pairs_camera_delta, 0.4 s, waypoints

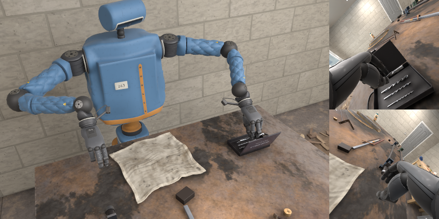R -237 193 1081, 9 89 44, 37 38 -85, 36, tips 17 21 124, 26 73 124, 6 73 125, -13 40 67. L 398 119 1303, 14 94 30, -33 -24 91, 5, tips 16 -35 124, 24 -56 126, 6 -57 125, -14 -43 56. Camera 873, -5 -85 -53

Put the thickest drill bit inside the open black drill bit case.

R: position x=+0 y=+0 z=+0 grip=-1 thumb thumb_x=+0 thumb_y=+0 thumb_z=+0 index index_x=+0 index_y=+0 index_z=+0 middle middle_x=+0 middle_y=+0 middle_z=+0 ring ring_x=+0 ring_y=+0 ring_z=-1 | L: position x=+4 y=+19 z=+4 rotation rx=+0.0 ry=+0.0 rz=-0.1 grip=-5 thumb thumb_x=+2 thumb_y=-12 thumb_z=-3 index index_x=-1 index_y=+6 index_z=-3 middle middle_x=+0 middle_y=+4 middle_z=-2 ring ring_x=+0 ring_y=+0 ring_z=+0
